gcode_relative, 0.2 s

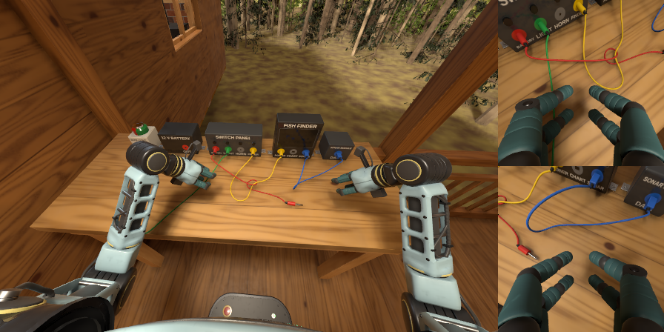R 481 -279 114, 44 24 -86, 47 -88 0, 20, tips 19 -18 131, 19 18 131, -19 18 131, -19 -18 131. L 476 179 113, 43 -35 -83, -58 -81 3, 20, tips 19 18 131, 19 -18 131, -19 -18 131, -19 18 131. Base. Camera 131 6 566, 67 5 -74, 8 -100 0

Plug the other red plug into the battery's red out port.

T1 G91 G1 X0.0 Y0.0 Z0.0 A0.0 B0.0 C0.0 S20.5
T2 G91 G1 X-3.1 Y-43.8 Z-2.4 A-3.7 B-1.7 C-6.7 S19.5
